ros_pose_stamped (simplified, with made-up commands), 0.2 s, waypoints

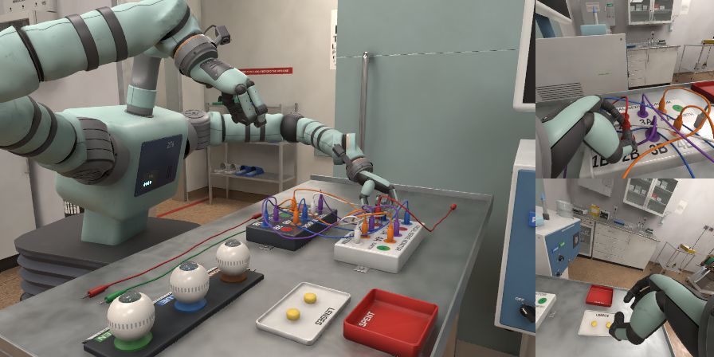R 477 -301 1136, 27 34 -90, 77 -64 -1, 11, tips 15 23 91, 15 56 92, 6 36 62. L 651 25 919, -3 -65 -76, -100 5 0, 1, tips 15 -30 90, 15 -50 91, 6 -38 52. Base. Camera 679 -887 1194, -29 93 -21, 96 29 0
right_pose: {position: {x: 0.4770, y: -0.3010, z: 1.1359}, orientation: {x: -0.884, y: -0.413, z: -0.197, w: 0.101}}
right_gripper: {position: 0.0106}
right_thumb: {thumb_x: 0.0148, thumb_y: 0.0230, thumb_z: 0.0908}
right_index: {index_x: 0.0147, index_y: 0.0559, index_z: 0.0916}
right_middle: {middle_x: 0.0055, middle_y: 0.0364, middle_z: 0.0619}
left_pose: {position: {x: 0.6513, y: 0.0247, z: 0.9185}, orientation: {x: 0.645, y: -0.680, z: 0.241, w: 0.253}}
left_gripper: {position: 0.0010}
left_thumb: {thumb_x: 0.0149, thumb_y: -0.0304, thumb_z: 0.0899}
left_index: {index_x: 0.0151, index_y: -0.0501, index_z: 0.0912}
left_middle: {middle_x: 0.0056, middle_y: -0.0381, middle_z: 0.0522}
base: {forward: 0.0000, left: 0.0000, turn_left: 0.000}

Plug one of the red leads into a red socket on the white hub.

right_pose: {position: {x: 0.4775, y: -0.3006, z: 1.1360}, orientation: {x: -0.881, y: -0.419, z: -0.197, w: 0.101}}
right_gripper: {position: 0.0098}
right_thumb: {thumb_x: 0.0149, thumb_y: 0.0228, thumb_z: 0.0908}
right_index: {index_x: 0.0147, index_y: 0.0560, index_z: 0.0915}
right_middle: {middle_x: 0.0055, middle_y: 0.0365, middle_z: 0.0620}
left_pose: {position: {x: 0.6512, y: 0.0247, z: 0.9162}, orientation: {x: 0.645, y: -0.680, z: 0.240, w: 0.254}}
left_gripper: {position: 0.0000}
left_thumb: {thumb_x: 0.0179, thumb_y: -0.0484, thumb_z: 0.0789}
left_index: {index_x: 0.0191, index_y: -0.0331, index_z: 0.0802}
left_middle: {middle_x: 0.0056, middle_y: -0.0377, middle_z: 0.0524}
base: {forward: 0.0003, left: 0.0001, turn_left: 0.001}
